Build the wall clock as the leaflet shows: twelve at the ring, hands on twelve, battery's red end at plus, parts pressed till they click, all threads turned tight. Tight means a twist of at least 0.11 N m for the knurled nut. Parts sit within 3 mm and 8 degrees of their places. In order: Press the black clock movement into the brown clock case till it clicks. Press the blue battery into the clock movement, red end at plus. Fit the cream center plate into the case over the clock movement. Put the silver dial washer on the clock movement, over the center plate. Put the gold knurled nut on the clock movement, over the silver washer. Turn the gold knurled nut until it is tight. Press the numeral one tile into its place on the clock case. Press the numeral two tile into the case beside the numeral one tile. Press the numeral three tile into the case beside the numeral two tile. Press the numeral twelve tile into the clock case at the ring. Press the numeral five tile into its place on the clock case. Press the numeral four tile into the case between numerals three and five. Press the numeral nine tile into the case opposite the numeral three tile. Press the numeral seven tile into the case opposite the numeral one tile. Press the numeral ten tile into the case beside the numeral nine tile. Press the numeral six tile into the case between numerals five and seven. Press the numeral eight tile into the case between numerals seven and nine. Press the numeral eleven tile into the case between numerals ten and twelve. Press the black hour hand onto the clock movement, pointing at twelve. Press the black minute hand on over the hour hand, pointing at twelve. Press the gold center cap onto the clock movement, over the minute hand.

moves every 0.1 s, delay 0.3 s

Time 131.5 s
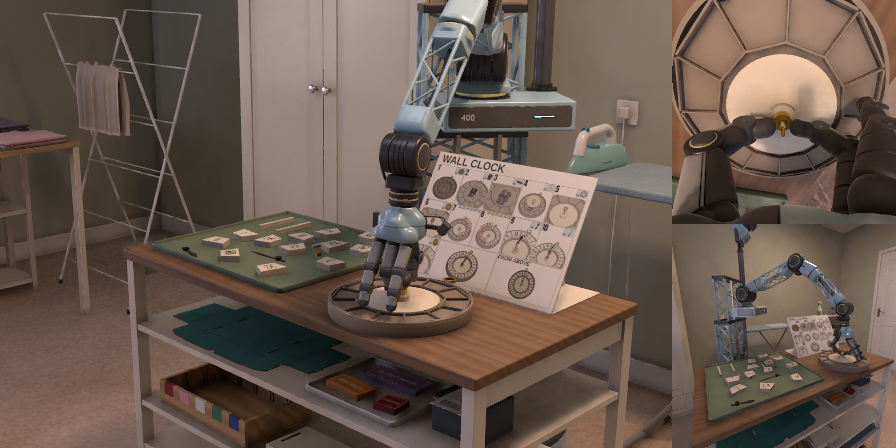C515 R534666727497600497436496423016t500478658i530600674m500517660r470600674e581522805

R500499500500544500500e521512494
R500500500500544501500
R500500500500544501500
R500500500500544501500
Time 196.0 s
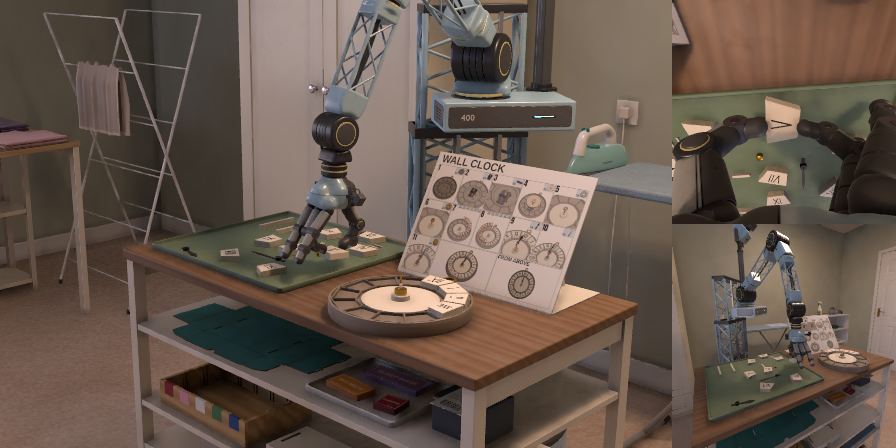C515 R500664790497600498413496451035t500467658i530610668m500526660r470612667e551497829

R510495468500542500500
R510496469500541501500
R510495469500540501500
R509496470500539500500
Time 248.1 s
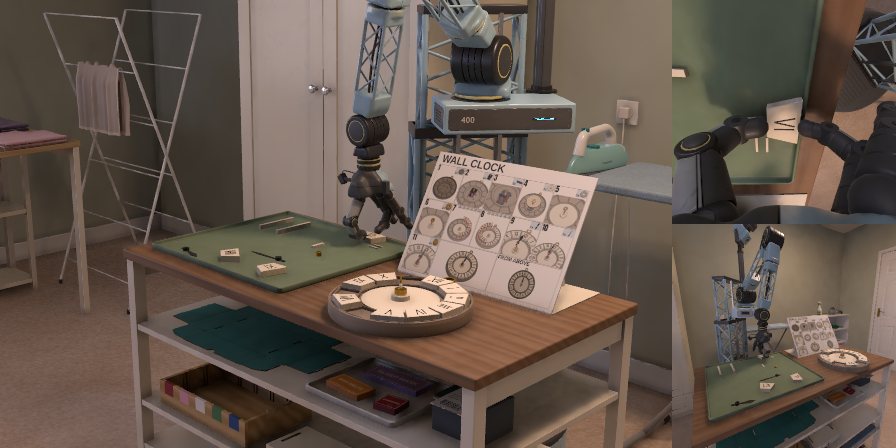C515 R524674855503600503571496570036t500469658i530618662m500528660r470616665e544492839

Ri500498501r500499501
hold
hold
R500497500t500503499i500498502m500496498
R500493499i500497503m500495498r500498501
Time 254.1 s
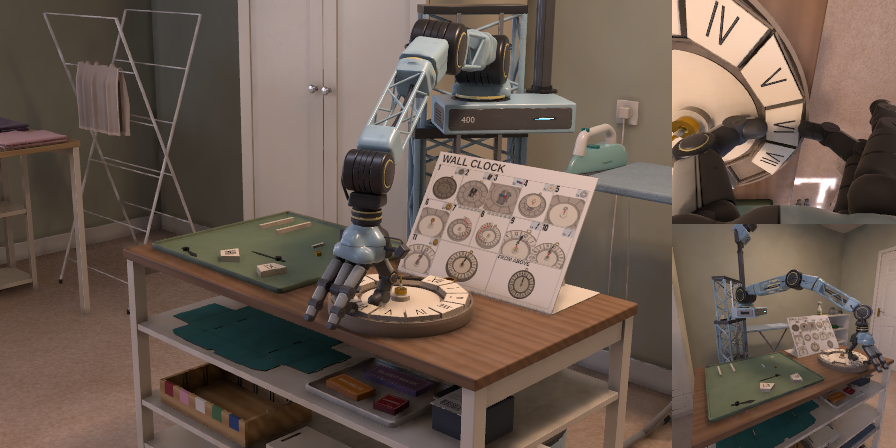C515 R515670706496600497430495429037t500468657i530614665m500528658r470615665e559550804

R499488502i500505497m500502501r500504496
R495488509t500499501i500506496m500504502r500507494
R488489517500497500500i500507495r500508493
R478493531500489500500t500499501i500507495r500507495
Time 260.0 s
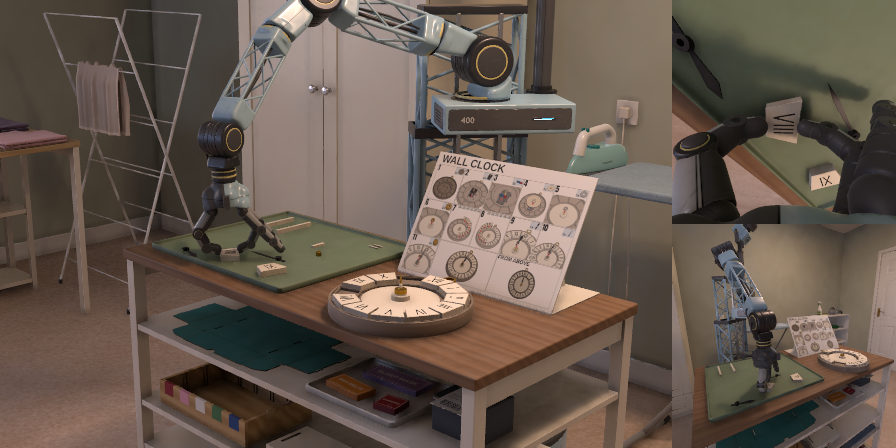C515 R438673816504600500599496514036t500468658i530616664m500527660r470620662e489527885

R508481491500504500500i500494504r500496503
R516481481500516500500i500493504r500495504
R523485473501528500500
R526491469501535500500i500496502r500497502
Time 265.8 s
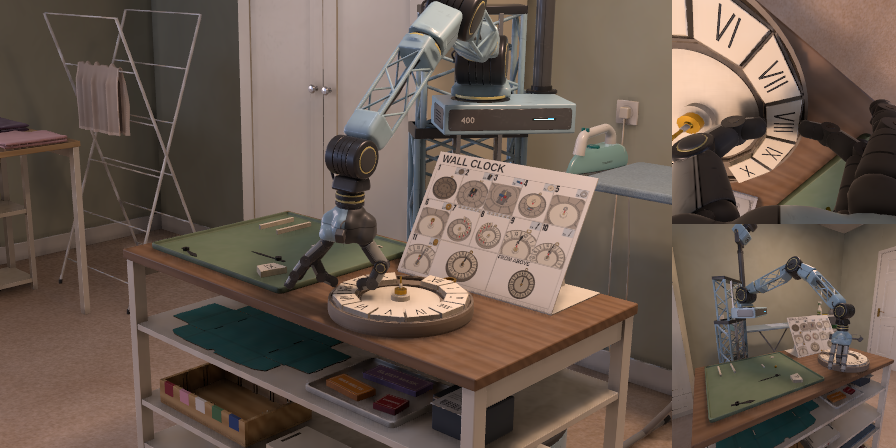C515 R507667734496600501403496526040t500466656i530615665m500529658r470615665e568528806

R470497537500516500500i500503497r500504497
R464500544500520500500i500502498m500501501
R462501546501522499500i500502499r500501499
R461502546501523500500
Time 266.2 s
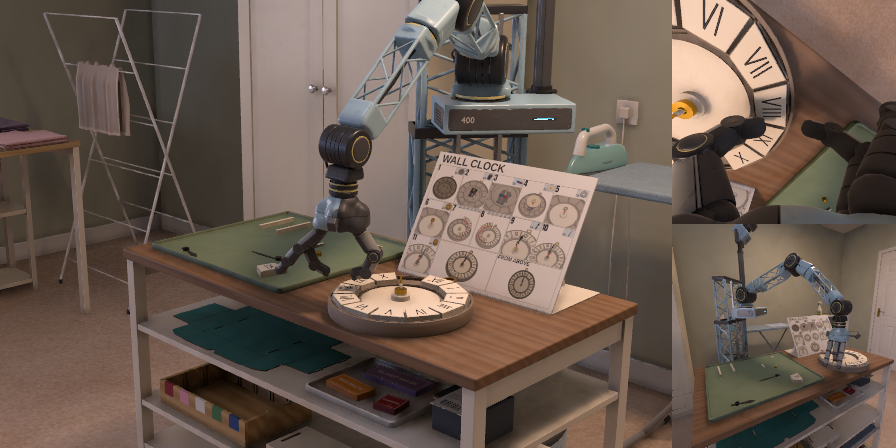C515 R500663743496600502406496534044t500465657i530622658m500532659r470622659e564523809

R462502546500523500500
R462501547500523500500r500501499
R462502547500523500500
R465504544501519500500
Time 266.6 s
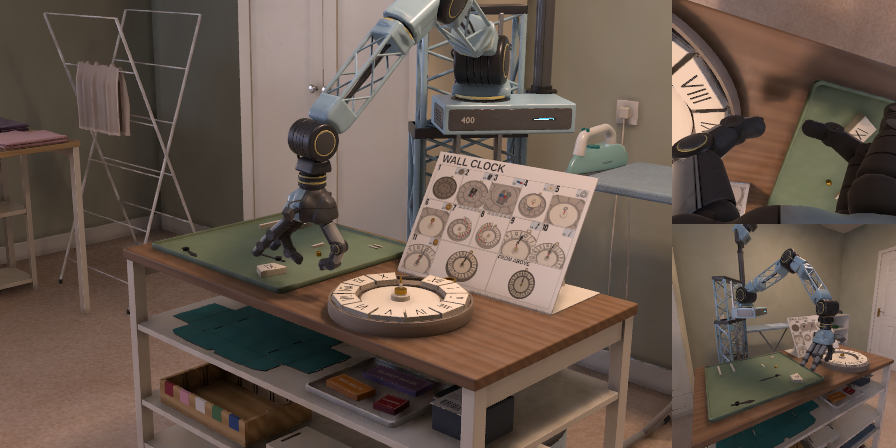C515 R484664762497600503423496563045t500465658i530626656m500533660r470624658e556520814

R469505539501513500500
R477506528500507500500
R486507517
R494506508
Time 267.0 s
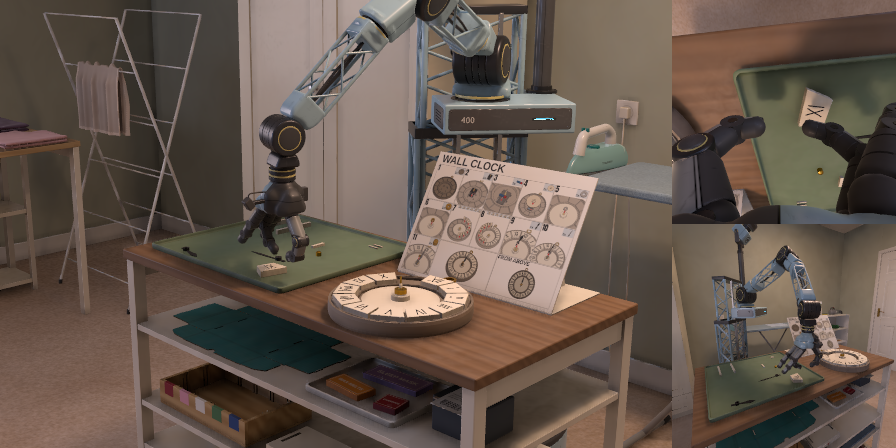C515 R468665782499600504446496584045t500465658i530625657m500533660r470625657e546520819

R499504503
R500502501
R500501500
hold
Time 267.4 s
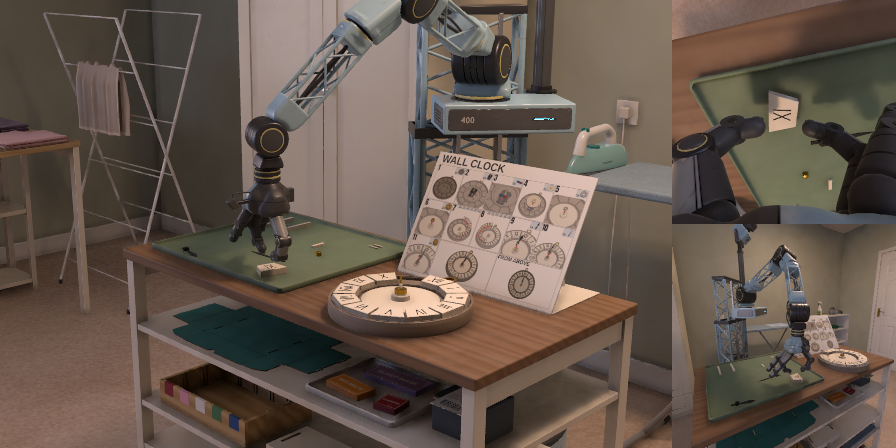C515 R463667789499600503449497586045t500465658i530625657m500533660r470625657e542521820

hold
hold
R500506500
R500511499500499500500
R500513499
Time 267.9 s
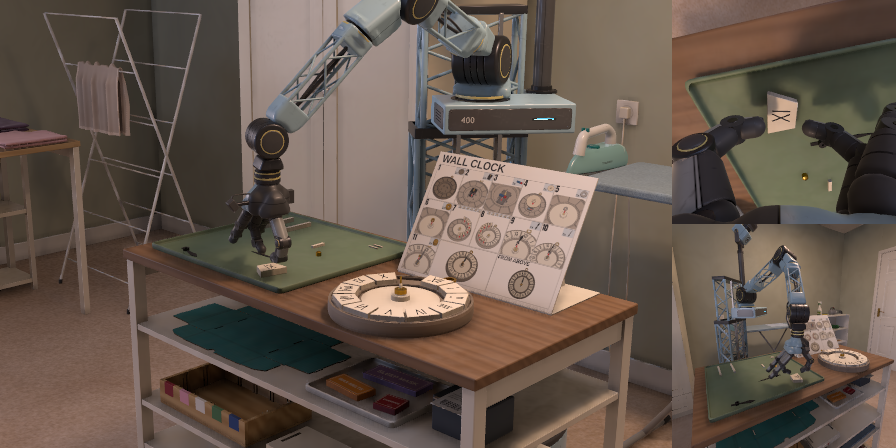C515 R463668789499600504449496586045t500465658i530625657m500533660r470625657e542521820

R501510500m500498500
R501507500t500499501m500499500
R500504500i500498502m500498499r500497503
R500502500t500499500i500499500m500499500r500500501
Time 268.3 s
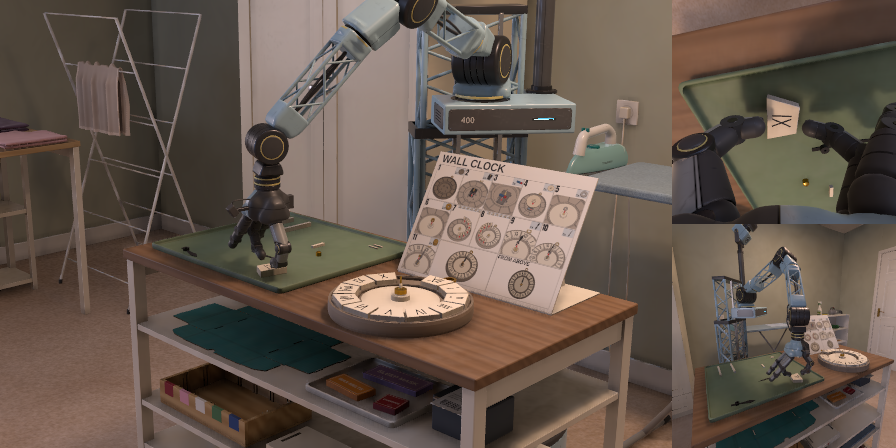C515 R463672789499600504448496586045t500465658i530625657m500533660r470625657e541524819

Rt500499501
Rt500501500i500499501m500498500r500498502
Rt500500499i500503497m500499500r500500499
Rt500504499m500496500r500501499
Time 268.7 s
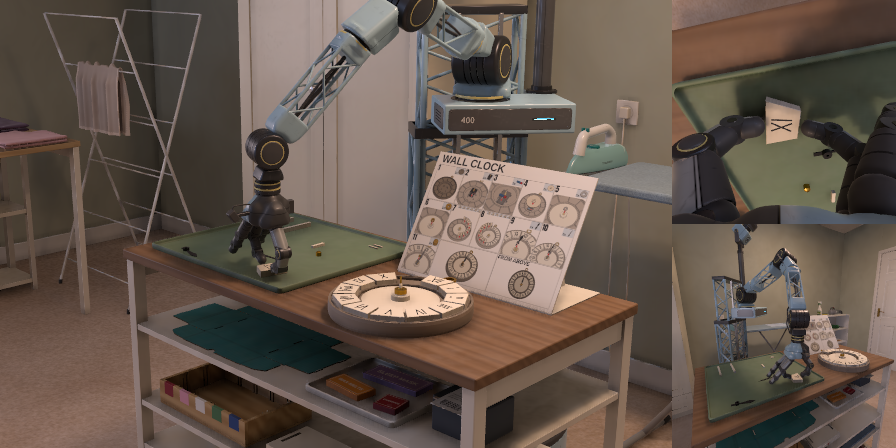C515 R463674789499600504448496586044t500464658i530623659m500531660r470624657e541525819

Ri500504496m500495500
Rm500495500
Rt500505500m500495500
Rt500505500m500495500
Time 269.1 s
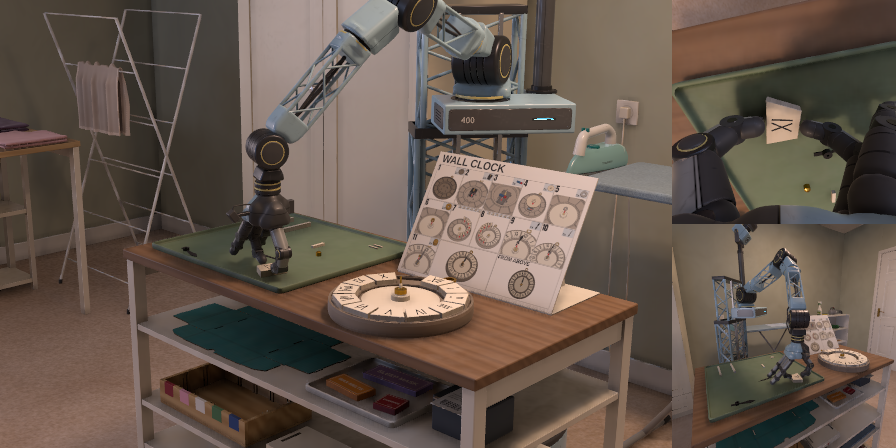C515 R463674789499600504448496586041t500465658i530620661m500529660r470621660e541525819

Rt500501500i500504496m500498500
Rt500501499i500502498m500497498r500499500
Ri500501499r500499501
R500500500i500501499r500498501
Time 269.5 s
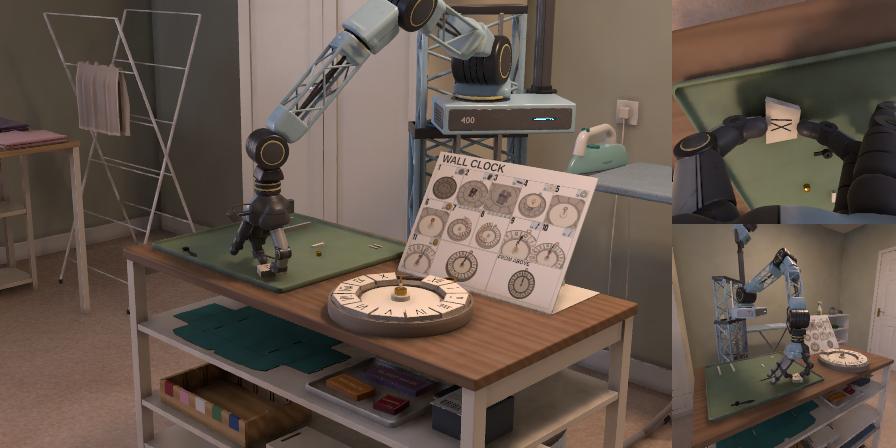C515 R463674789499600504448496586035t500468659i530620661m500526661r470622659e541525819

R500499500i500501499m500498499
R500498500
Rr500496503
hold
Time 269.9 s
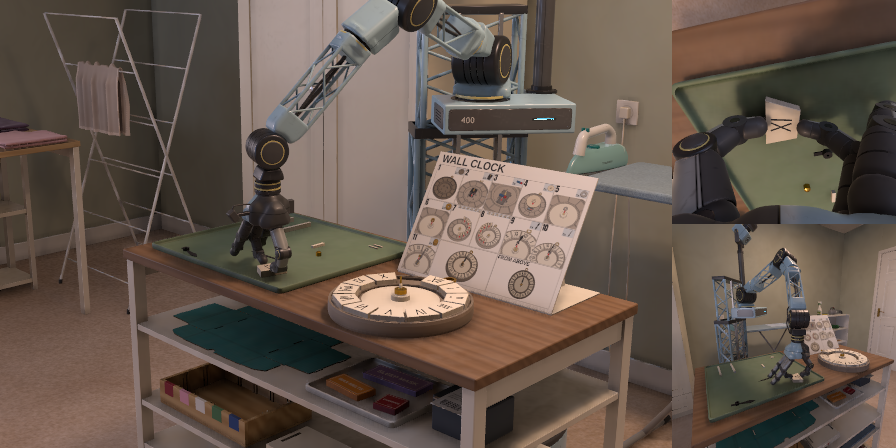C515 R463674789499600504448496586036t500467658i530618663m500526660r470619662e541525819

hold
R500497500t500502499i500502499m500496499r500496503
R501492500t500503499i500500499r500495504
R505485499500499500500i500499501m500495499r500493504
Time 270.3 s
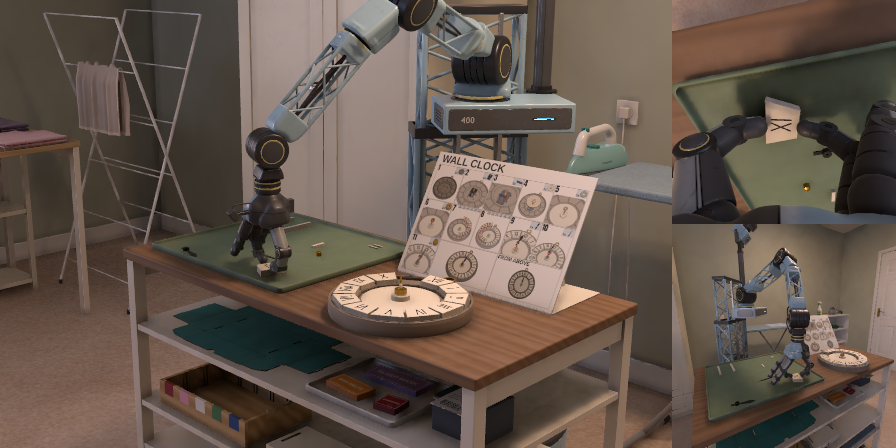C515 R463673789499600504448496586036t500467658i530616664m500526660r470616664e541525819

R513479498500496500500t500504499i500496503m500495498r500494504
R528478496501485500500i500493505
R541480493501473500500i500497502r500497502
R548485492500464500500
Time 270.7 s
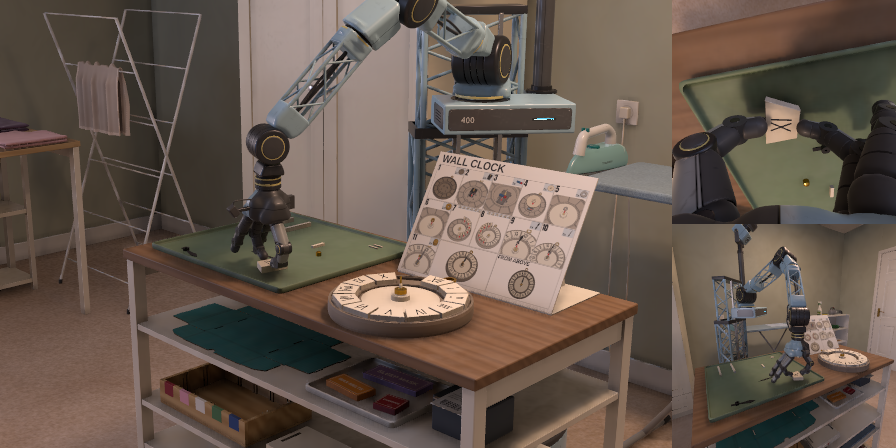C515 R464669788499600503447496585035t500467658i530617664m500526661r470610668e544520820

R550489493500460500500
R550491492500459500500
R550491491501460499500
R550491490501460499500
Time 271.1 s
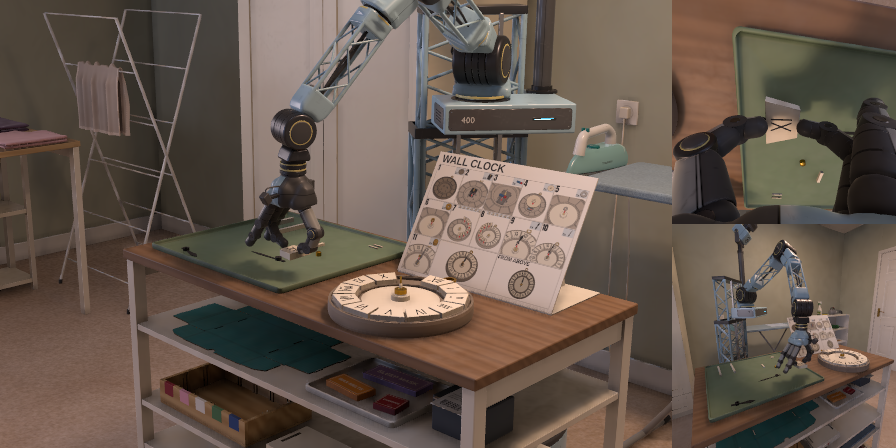C515 R482661785497600502416496554035t500467658i530608670m500526661r470607670e553505823

R550492489500459499500
R549492487500459499500
R548491484501460499500
R546491480501460499500
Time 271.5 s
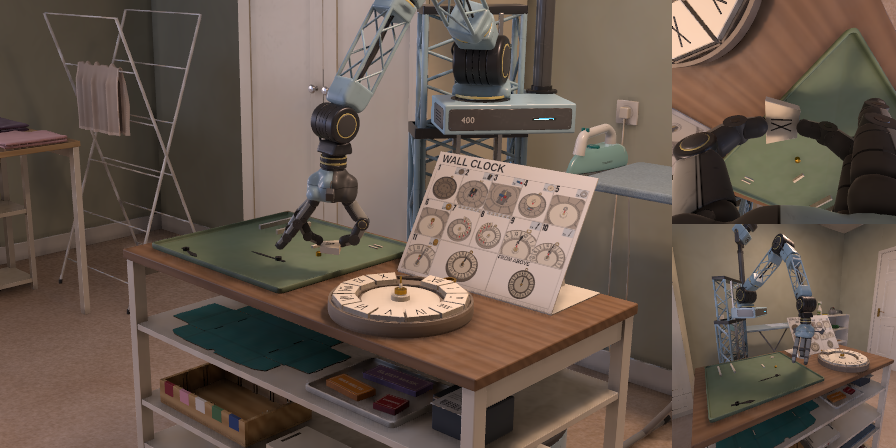C515 R504658781495600500400495495035t500467658i530609670m500526661r470606670e560495828

R544492476500460499500
R539493470500460499500
R535496465500461499500
R531508463500466499500
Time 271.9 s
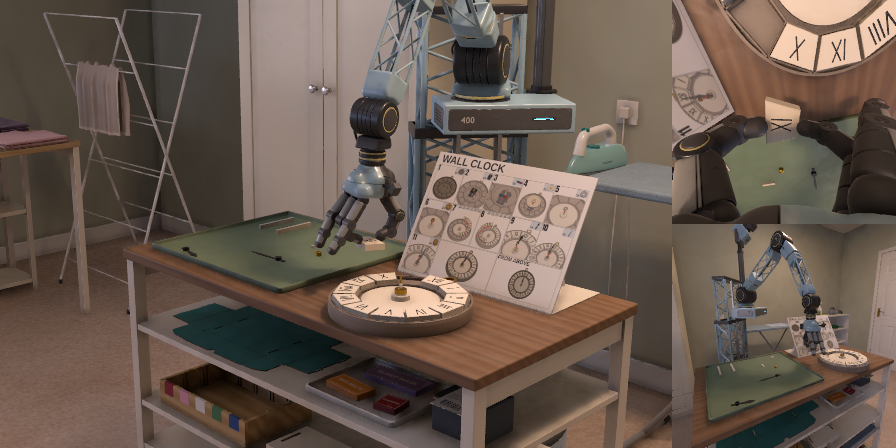C515 R525654773496600498422496437035t500467658i530609670m500526661r470606670e565490830

R525520466500474499500
R516525478500485499500
R507523491
R501514499
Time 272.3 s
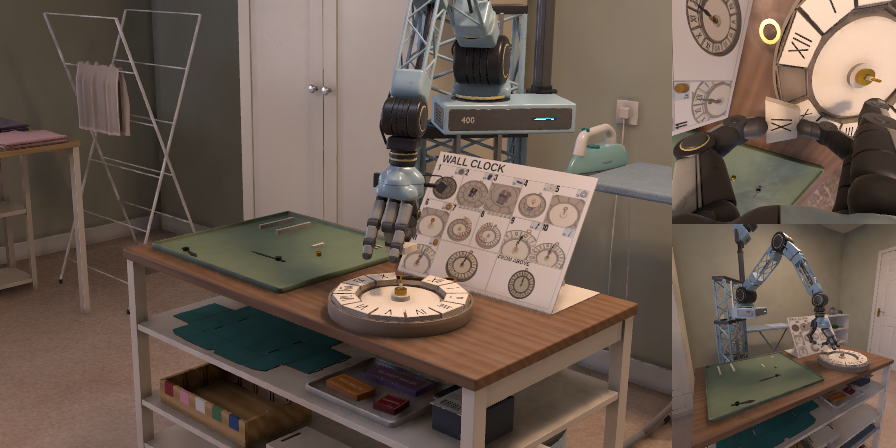C515 R539655758498600497467496406035t500467658i530609669m500526661r470606670e565496825

R499507501
hold
R499501500
R500500500499500501500
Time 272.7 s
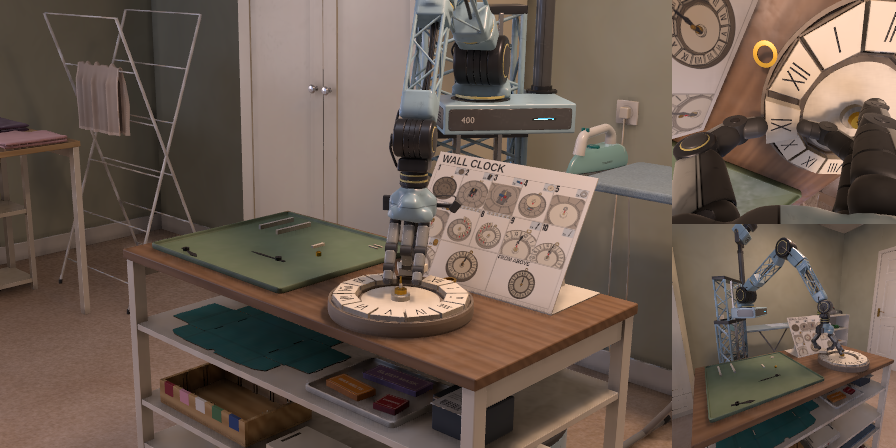C515 R542663754499600497475497403035t500467658i530609669m500526661r470606670e564501821

hold
hold
hold
hold
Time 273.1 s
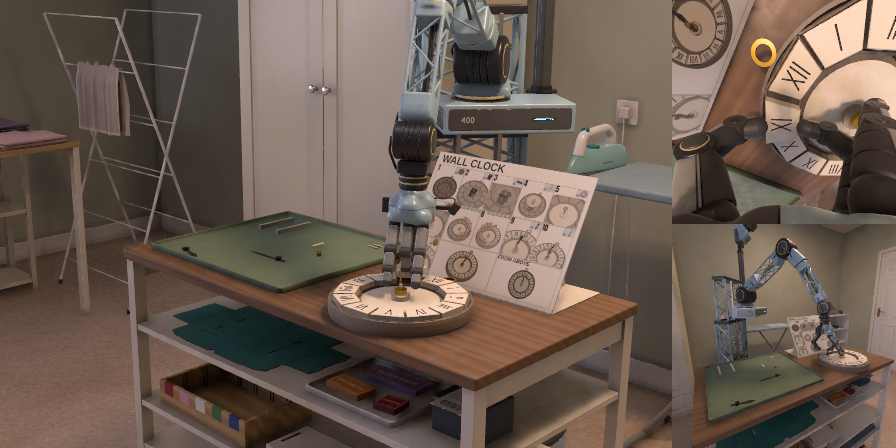C515 R542664754498600496475496403035t500467658i530609669m500526661r470606670e564501821

R501503500t500503499
R501506499i500506496m500496498r500501499
R501508499i500507495r500503498
R501509500r500504498
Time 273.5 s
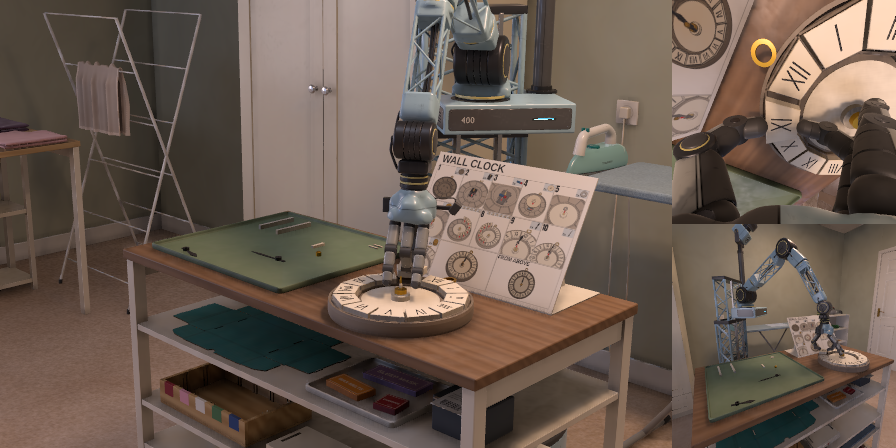C515 R542664754498600496475496403035t500467658i530609669m500526661r470606670e564501821

R500509500i500505496r500504497
R500508500i500503497r500503498
R500508500t500502499m500496499r500503498
R500510500i500504497m500496499
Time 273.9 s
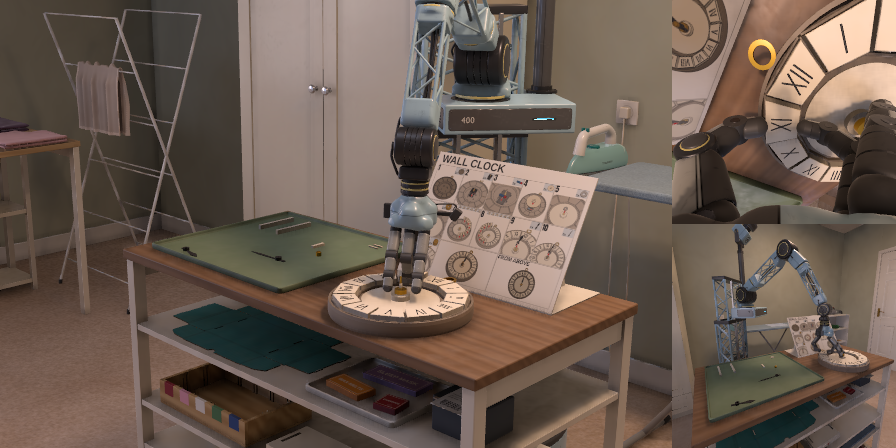C515 R543668754498600496475496403035t500468658i530615665m500526660r470610668e564504819

R500512500r500502499
R500513500r500501499
Rr500501499
hold
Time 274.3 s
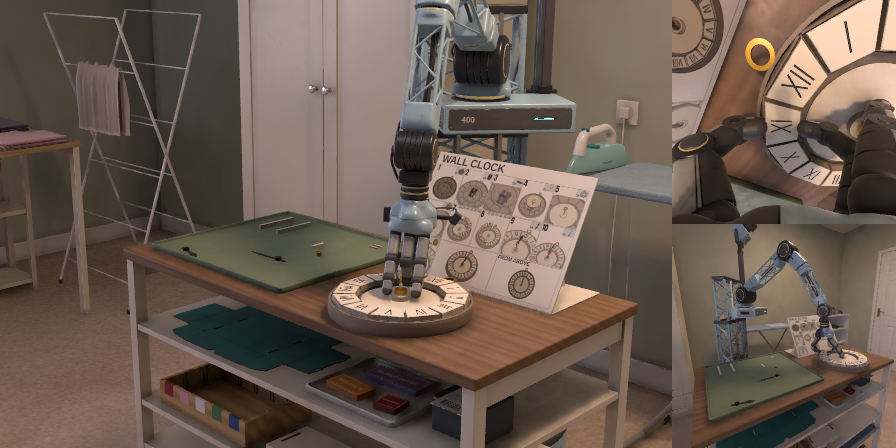C515 R543669753498600496475495403036t500467656i530615665m500527659r470613666e564505819

Ri500501499
hold
Rt500502501m500497501
R500505501t500501500i500501499m500499500
R500499501t500499500m500500501
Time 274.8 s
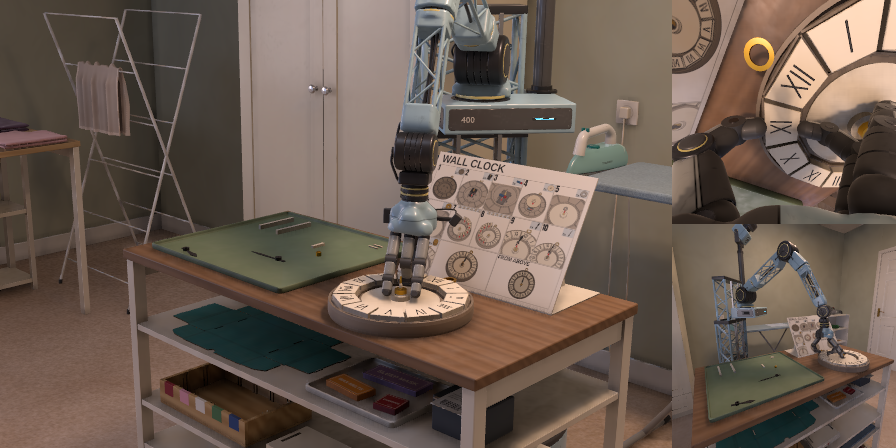C515 R543670753498600496475495403037t500466656i530617663m500527658r470614665e564506818

R500496501m500501500
R500492500t500498500
R501489500t500498500m500501500
R500487500i500505496m500503500r500503498
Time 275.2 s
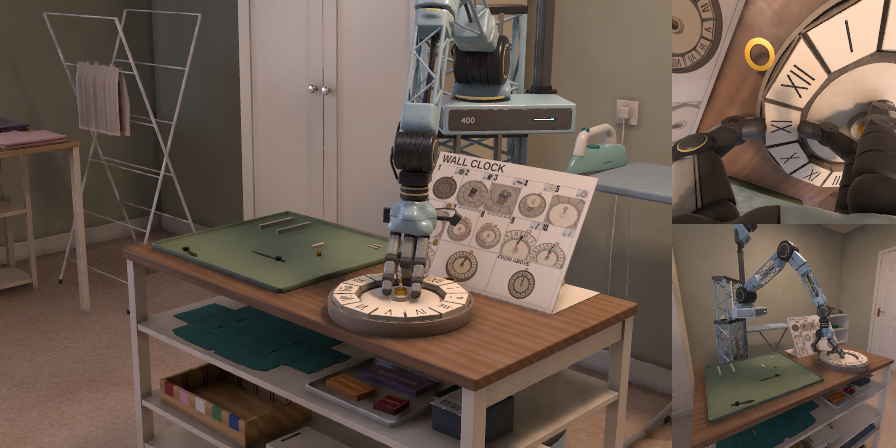C515 R543669754498600496475496403038t500466656i530615665m500527659r470614665e564505819

R498482501t500500501i500506495m500504501r500506495
R494476504500501500500t500500502i500509492m500500502r500510492
R479474513500505500500t500503502m500495502
R463478522501509500500t500507501m500491501
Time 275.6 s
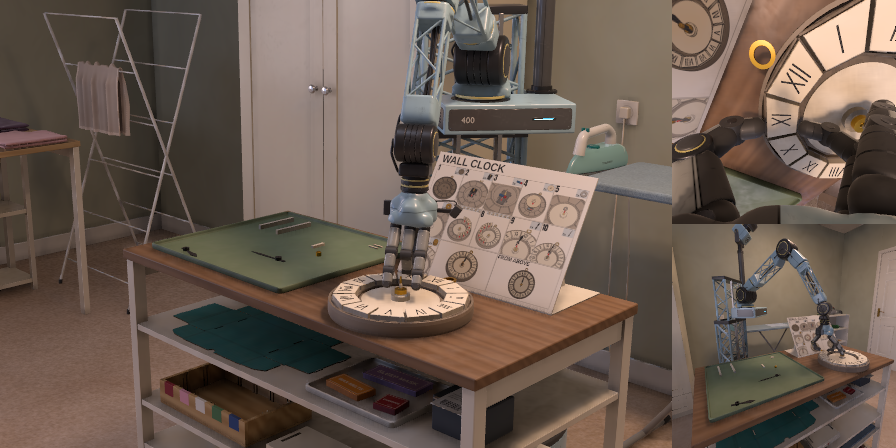C515 R542663754498600496475496403042t500464656i530617664m500529658r470616664e565501821

R451488528501515499500t500510500m500490500
R446498532500519499500t500511500m500495500
R444504534500520500500t500501500m500499500
R444505533500521500500t500499499i500503497m500498499r500497503
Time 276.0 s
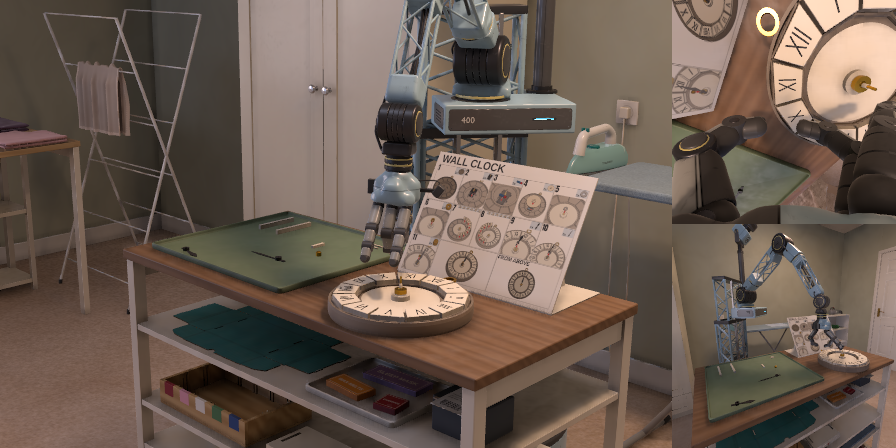C515 R528654762498600496462496408030t500470658i530620661m500523660r470624657e559494829

R445506533500521500500t500498500i500505496m500498500r500501500
R444506533500521500500t500503500
R444505533500521501500t500506500
R445505533500521501500t500507500
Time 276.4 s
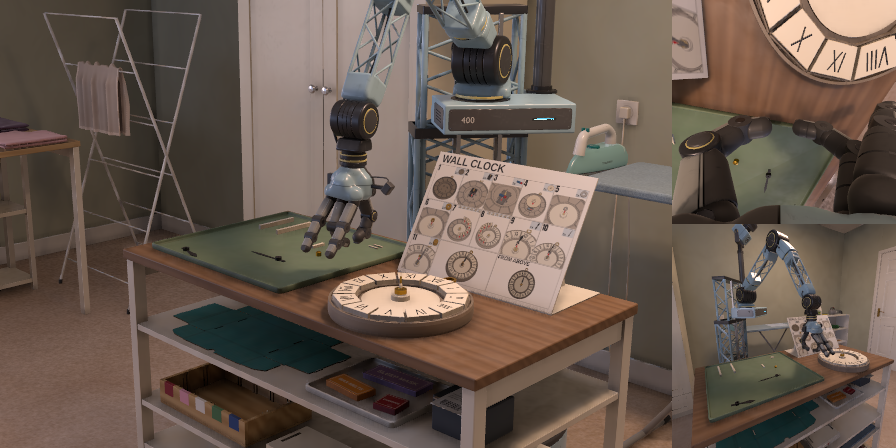C515 R504656777497600497435496424024t500472658i530619662m500520660r470624658e548495834

R446506533500521500500t500502499i500502498m500498499r500499500
R445506533500521500500i500499500r500498501
R444505533500521500500t500501500i500502498m500500501r500502498
R445505532500521501500t500501500i500502498m500499500r500503497
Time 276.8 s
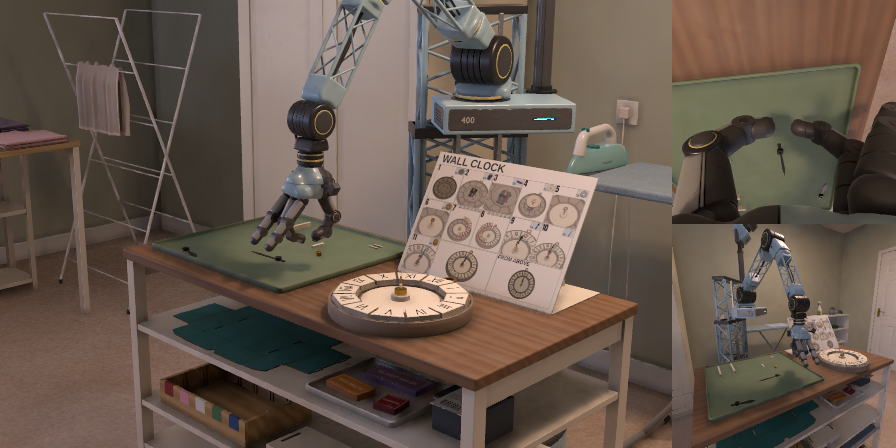C515 R480659791497600498414496449017t500478658i530623659m500519660r470623659e536499839

R444505533500520501500i500502498r500503497
R445506533500520501500t500502500i500505496m500501500r500505496
R444506533500521501500t500501500m500501500r500505496
R445506532500521500500i500505496r500508493
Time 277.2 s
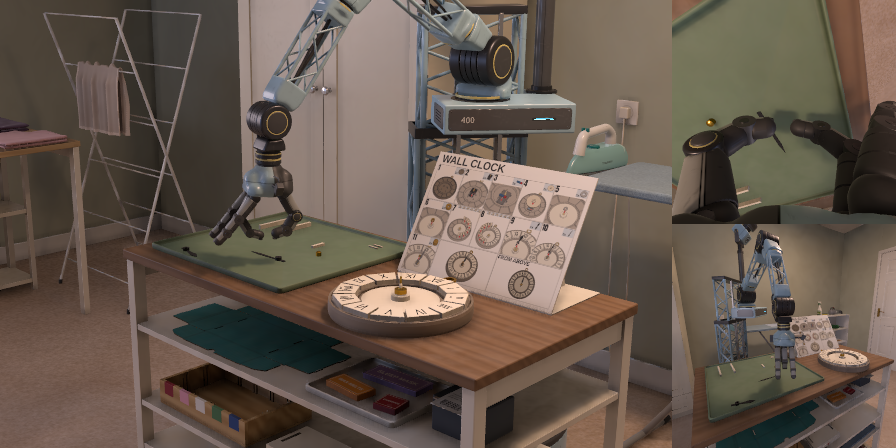C515 R456661806496600500402496478016t500478658i530620661m500517660r470619662e525505843

R445505533500520500500i500505496r500505496
R445505533500519501500i500503497r500502498
R448507531500514501500i500501499
R452508528500509501500i500501499
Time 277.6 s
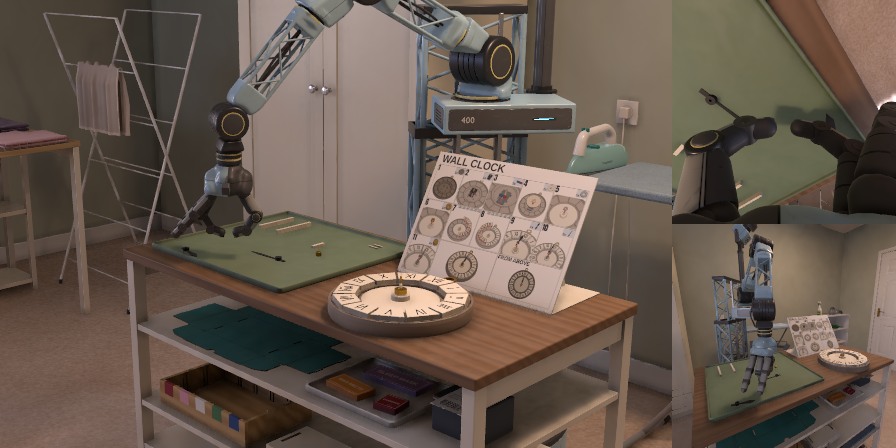C515 R431664821497600501401497510016t500479658i530623658m500518660r470625657e513516848

R464509522i500503498
R477509514
R489507506i500501498
R496504502500500501500
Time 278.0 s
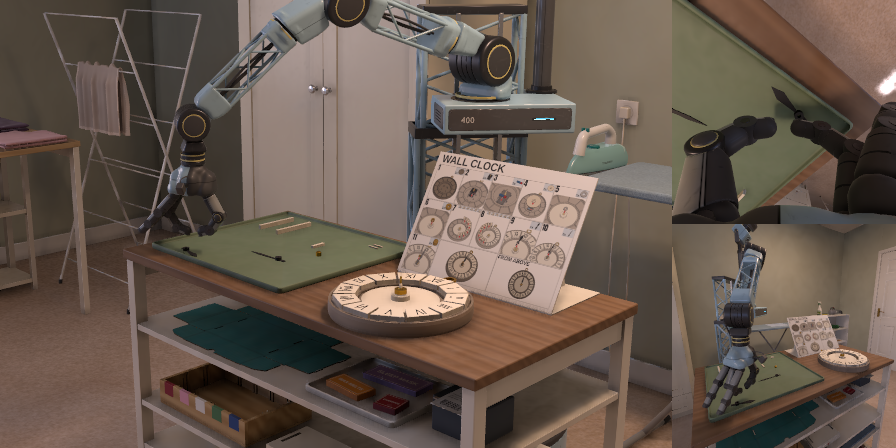C515 R411667833497600502403497525016t500479658i530623658m500518660r470625657e502528855

hold
R501501500i500501500
Ri500500501
Ri500500501
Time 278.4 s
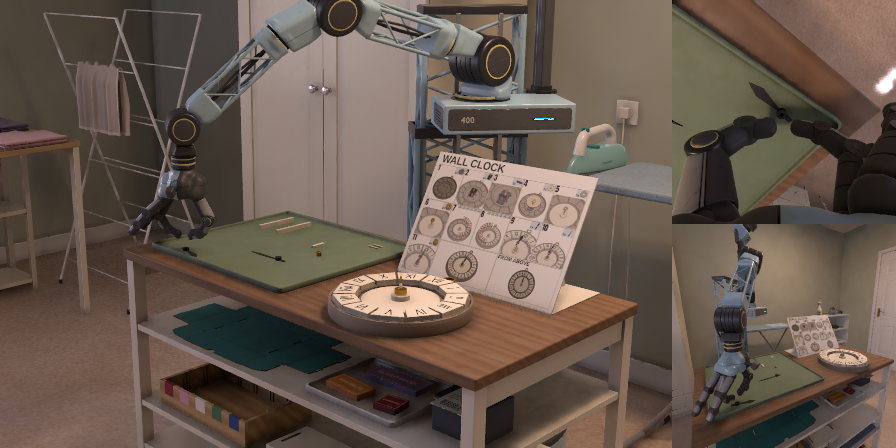C515 R408669834497600502403496525016t500479658i530624657m500518660r470625657e500531856

hold
hold
R500505499
R501511499i500501499
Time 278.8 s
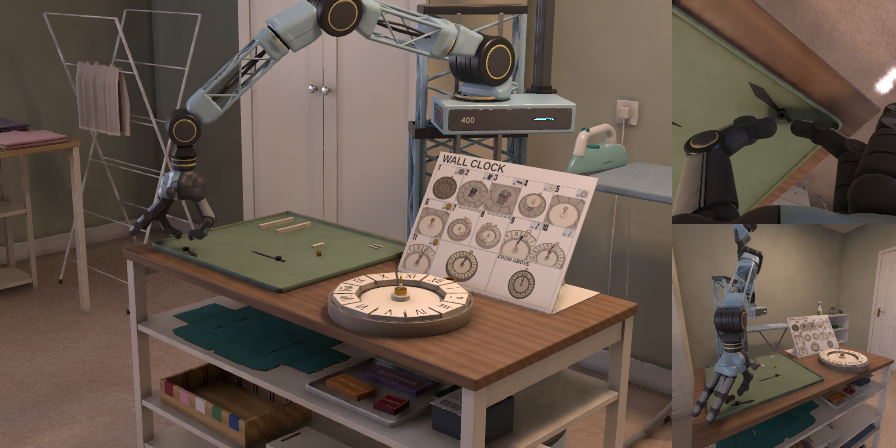C515 R408669834496600502403496525016t500479658i530624658m500518660r470625657e500531856

R501513499
R500510500t500502500m500499500
R500507500t500501499i500500499m500498499r500498502
R501505500t500501500i500501499m500499500r500499500
Ri500501499m500498499r500498501
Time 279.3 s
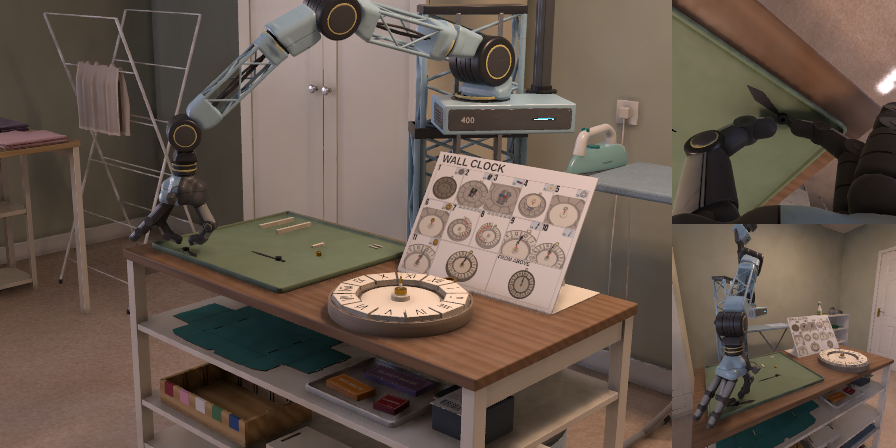C515 R408674834497600502403496525016t500479658i530623658m500518660r470625657e499535855

R500500500t500501500i500501499r500497502
Ri500504497m500499500r500502499
Rt500505500m500496501
hold
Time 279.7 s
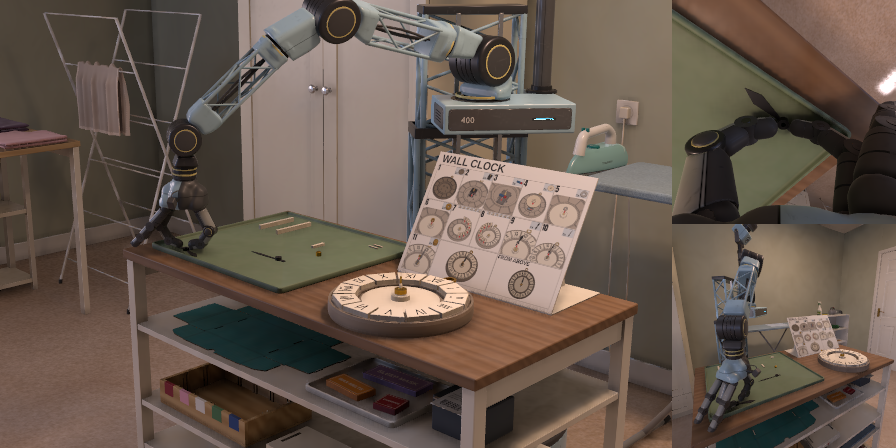C515 R408675834496600502403496525014t500480658i530621660m500517659r470623658e499535855

Rm500496500
Rt500499500m500499499
Rt500500499i500497502m500497498r500499501
Ri500495505r500497502
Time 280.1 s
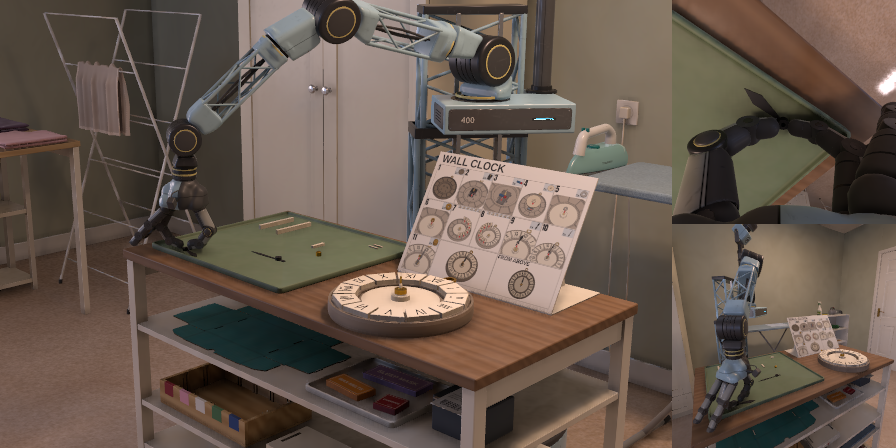C515 R408675834496600502403496525009t500483658i530624657m500515661r470624657e499535855

Rt500501499i500494505r500497503
R500499500i500495504r500497502
R500498500i500496503r500495504
Ri500497502r500496503
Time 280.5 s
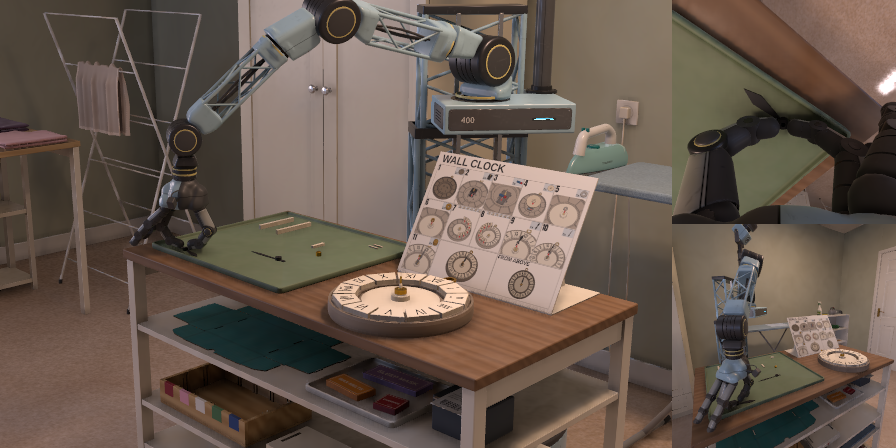C515 R408675834496600502403496525009t500482658i530622660m500514660r470622660e499535855

R501498500r500496503
hold
hold
hold
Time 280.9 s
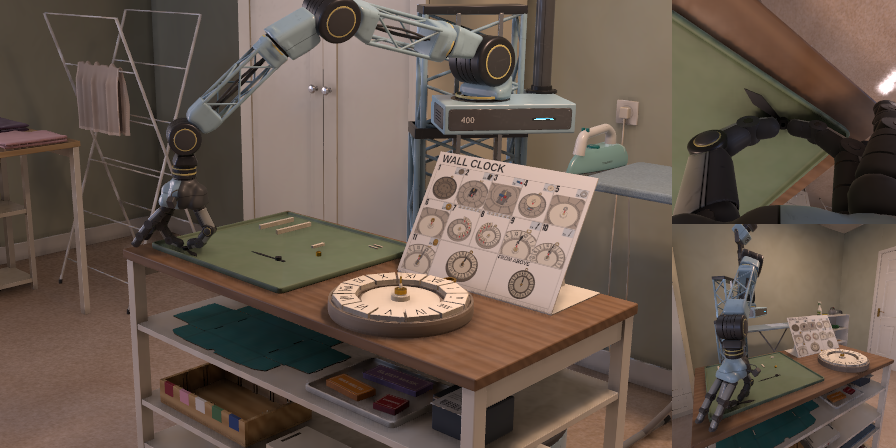C515 R408675834496600502403496525009t500482658i530616663m500514660r470617663e499535855

R500498500t500502499i500499501m500497499
R501493500i500498502r500497502
R504486497i500496503r500496503
R509480493500499500500i500496503r500496503
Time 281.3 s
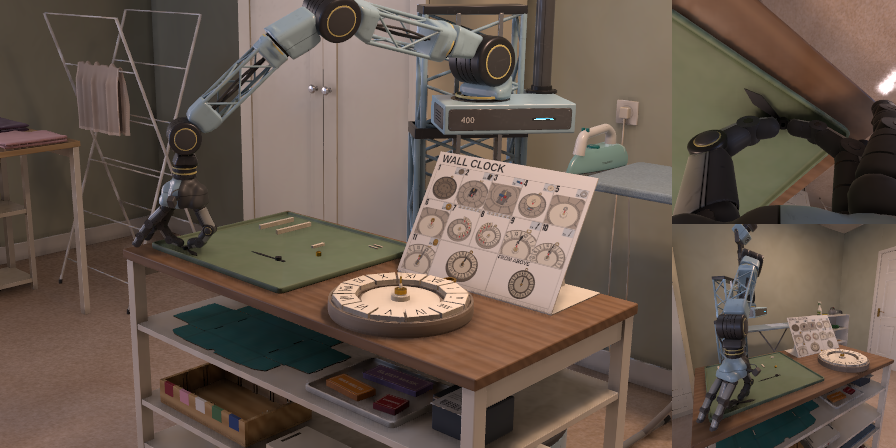C515 R408674834496600502403496525009t500482658i530615664m500514660r470616664e499535855

R522479482500495500500r500496502
R535483471500491500500i500497502r500497502
R543487463500486500500
R547491461500481500500
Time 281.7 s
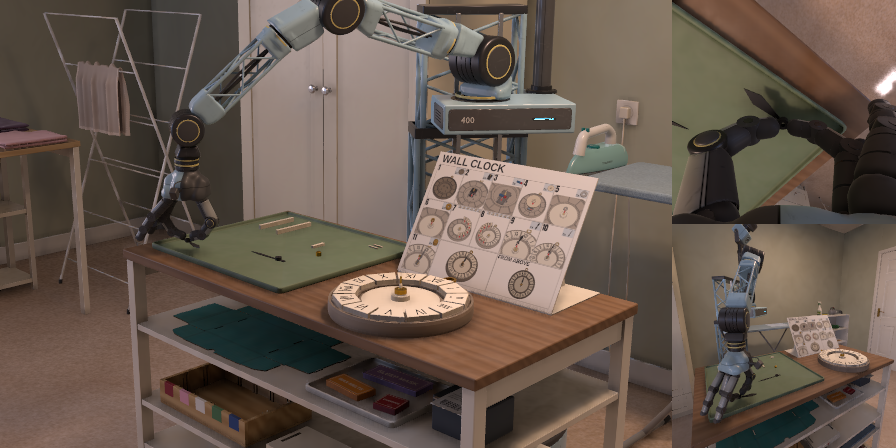C515 R413667830496600501403496522008t500482658i530612667m500514660r470612667e503527854

R548494461501478499500
R549495460501477499500
R548495460500478499500
R548494460500478499500
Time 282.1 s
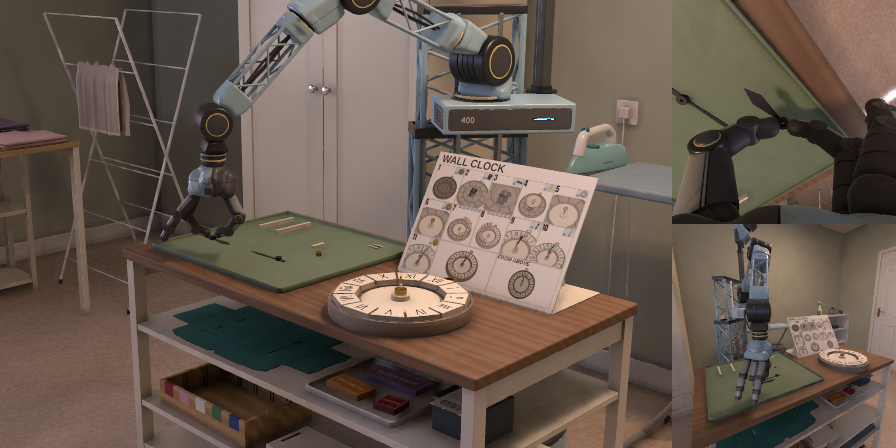C515 R432663814496600500400496495009t500482658i530610668m500514660r470610668e514516847

R547494460500478500500
R548495459500478500500
R549495461500478499500
R548494461500478499500
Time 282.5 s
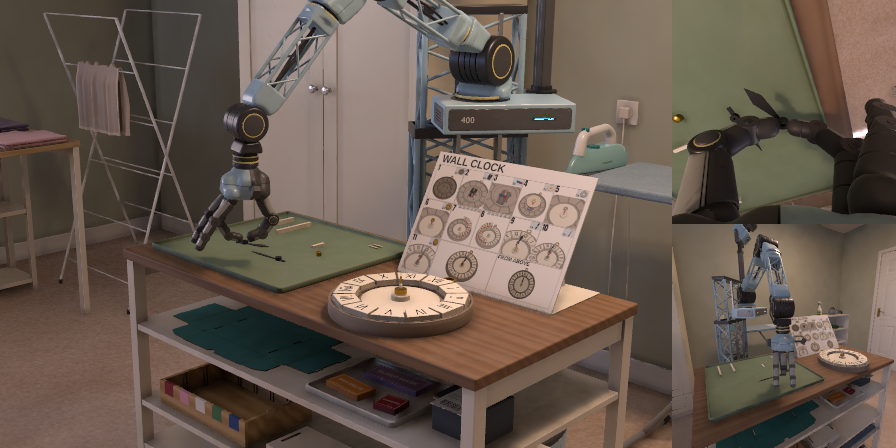C515 R453661796495600499408495462009t500482658i530610668m500514660r470610668e525509841

R547494460500477499500
R548495459500477499500
R548495460500478499500
R547494460500478500500
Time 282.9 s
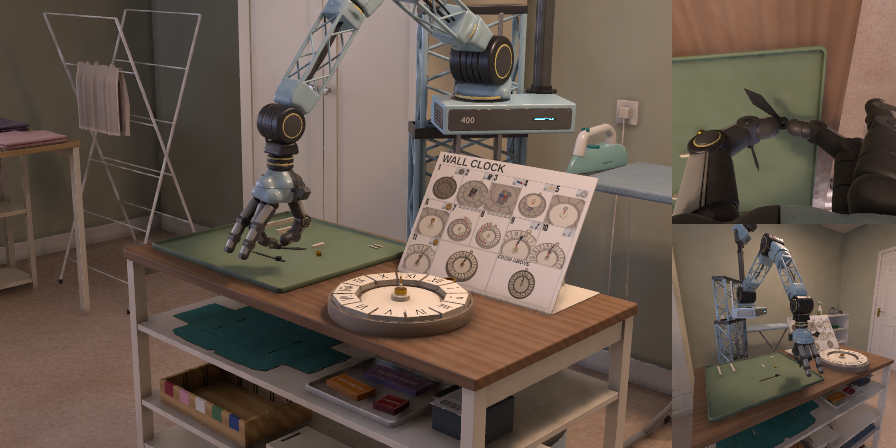C515 R474658778496600498426496433009t500482658i530610668m500514660r470610668e534506835

R548494460500478500500
R548495460500478500500
R547495461500478500500
R548495460499478499500
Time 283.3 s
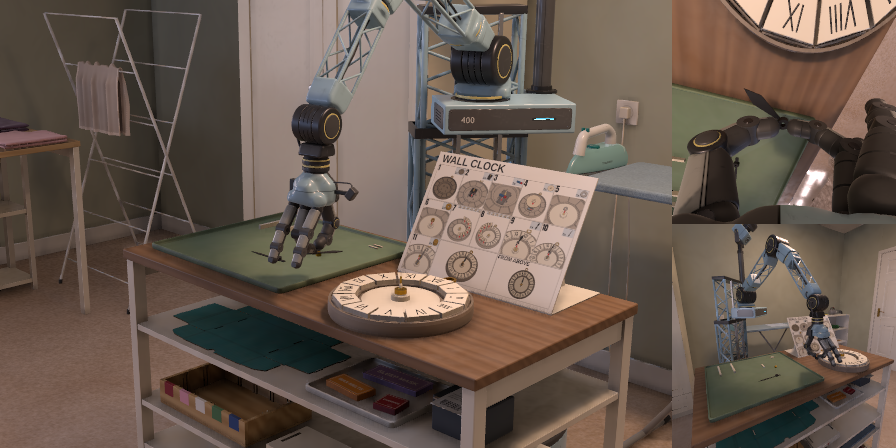C515 R495656760497600497453496412009t500482658i530610668m500514660r470610668e543505829

R548495460499479499500
R547495461500481500500
R546497462500486500500
R542499465499492500500
